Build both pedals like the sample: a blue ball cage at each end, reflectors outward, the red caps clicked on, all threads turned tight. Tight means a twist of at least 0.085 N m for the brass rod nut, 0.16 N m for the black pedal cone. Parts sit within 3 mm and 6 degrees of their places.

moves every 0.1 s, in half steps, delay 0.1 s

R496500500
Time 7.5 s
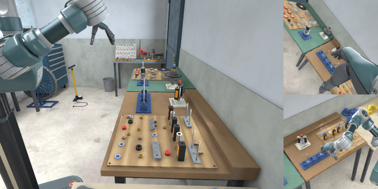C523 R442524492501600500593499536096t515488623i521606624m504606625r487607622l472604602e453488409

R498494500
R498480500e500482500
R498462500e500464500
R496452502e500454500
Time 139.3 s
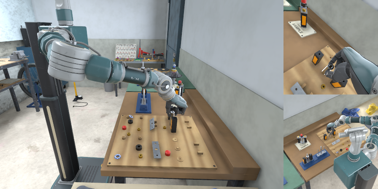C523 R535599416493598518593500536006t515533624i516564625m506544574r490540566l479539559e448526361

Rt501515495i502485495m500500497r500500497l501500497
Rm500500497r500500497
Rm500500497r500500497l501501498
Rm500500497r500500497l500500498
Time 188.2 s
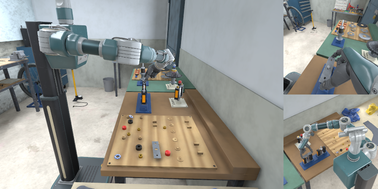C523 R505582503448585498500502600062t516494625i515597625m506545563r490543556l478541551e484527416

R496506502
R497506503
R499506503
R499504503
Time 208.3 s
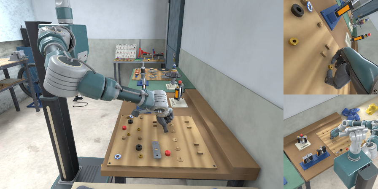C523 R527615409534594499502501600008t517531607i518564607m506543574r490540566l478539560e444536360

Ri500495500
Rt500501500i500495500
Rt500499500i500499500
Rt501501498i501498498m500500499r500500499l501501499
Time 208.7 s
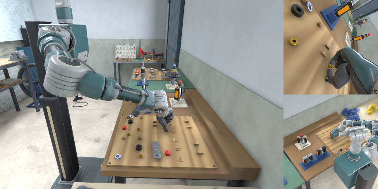C523 R527615409534594499502501600004t517533607i518559608m506543574r490540566l478539560e444536360

Rt501505497i501496497m500500497r500500497l501500497
Rt501507497i501494497l501500497
Rm500500497r500500497l501500497
Rt500507498i501493498m500500497r500500497l501500497
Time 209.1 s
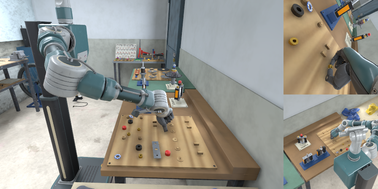C523 R527615409534594499502501600002t518534605i519558607m506544572r490540564l479539557e444536360

Ri501493497m500500497r500500497
Rm500500497r500500497l500500498
Rt501507497i502492496m500500497r500500497l500500498
R499496503
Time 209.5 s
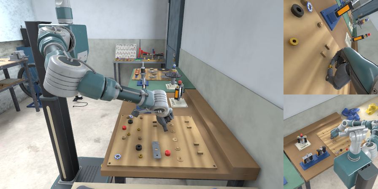C523 R527615409534594499502501600001t517534606i518558608m506544568r490540560l479539554e444536360

R499478503m500500497r500501498l500501498e501486497
R499456503e497474493
R498428501
R495412504m500501498r499501499l500501499
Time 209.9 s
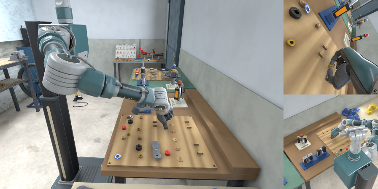C523 R528611409535594499502501600001t518534606i520557608m506544565r491541558l479540552e444533359

R494412516500502500500
R492424535500506500500
R485438562500510500500r500501499l500501499e504464498
R479446587500512500500e513466505
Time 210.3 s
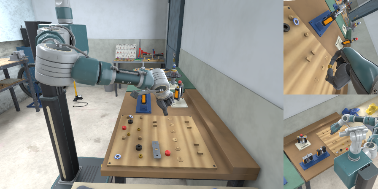C523 R527594412535594498504501600002t518534606i520557608m506545563r490541557l478541551e441526357

R474454602500514500500e523470511
R475460608500516500500e533472518
R473466609500518500500e540470525
R472470612501518502500
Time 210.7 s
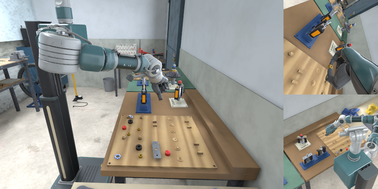C523 R523584431535594494514501599002t518534606i520557608m506545563r490542556l478542550e445519359

R472474612501518502500
R473476614502518499500
R473478614502518499500
R471480613500518500500
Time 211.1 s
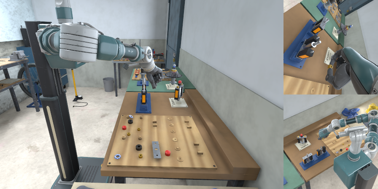C523 R518579454534594490526501597002t518534606i520557608m506545563r490542556l478542550e456514367

R472482612500518500500
R473484614502518499500e567500588
R473486614502520499500
R471488615500518500500
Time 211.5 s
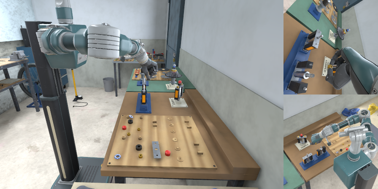C523 R513575476532594486538500593002t518534606i520557608m506545563r490542556l478542550e470514382

R472494612500518500500
R473500609500518500500
R476506595500516500500
R481514577500512500500
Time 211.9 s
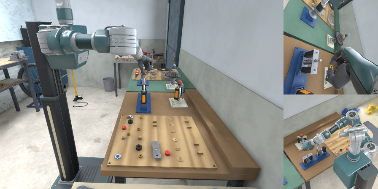C523 R507574499530594482550500587002t518534606i520557608m506545563r490542556l478542550e482516405

R487530548e513516556
R493540523
R497540508
R498534501
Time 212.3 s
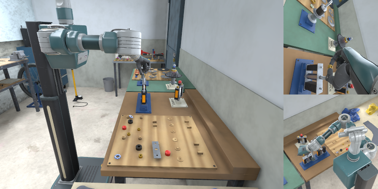C523 R505579511529594480555500584002t518534606i520557608m506545563r490542556l478542550e485519418

R498520501
R498508501500502500500
hold
hold
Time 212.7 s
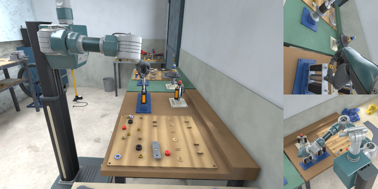C523 R505584511529594480555500584002t518534606i520557608m506545563r490542556l478542550e485523418

hold
R498502501499500498500
R500504500
R498506501
R498506501
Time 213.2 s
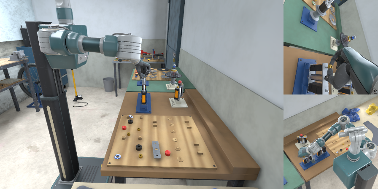C523 R505584511530593480555500583002t518534606i520557608m506545563r490542556l478542550e485523419

R498506501
R498506501t502507498i501492495r500501500
R498506501
R498506501
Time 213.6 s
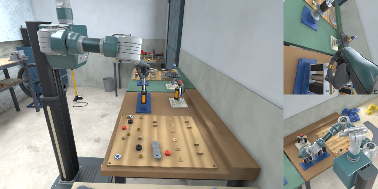C523 R505586510530593480555500583002t518534606i520557608m506545563r490543556l478542550e485524419

R498508501
R496510502
hold
hold
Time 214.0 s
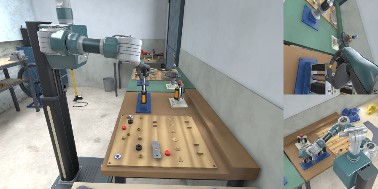C523 R505587510530593480555500583002t519534607i520557608m506545563r490543556l478542550e485525419

hold
R498502501500518500500
R498502501500542500500
R499502503500576500500e504518571
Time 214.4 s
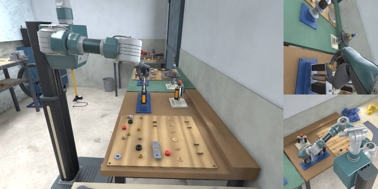C523 R505587510528593478562500578002t519534607i520557608m506545563r490543556l478542550e485526419

R499502503500600500500e498542596
R497500503499614498500e489562604
R495500503500618500500
R495502503498618501500e482520603
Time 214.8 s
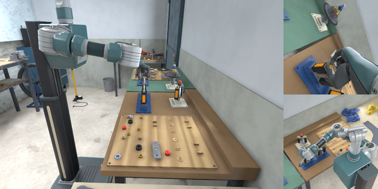C523 R504587509508594466598499520002t518534607i520557608m506545563r490543556l478542550e484534436

R495502503498616501500e490450602
R495500504497616499500e489414595
R497498503497610499500e483422587
R497496503499572498500e486456555
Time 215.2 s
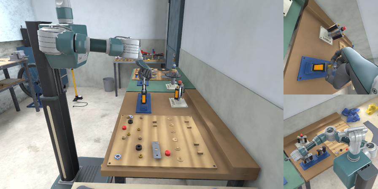C523 R503588509481594471581499441002t518534607i520558608m506545563r490543556l478542550e482528456

hold
hold
hold
R497500503500486500500t501503498i500495497
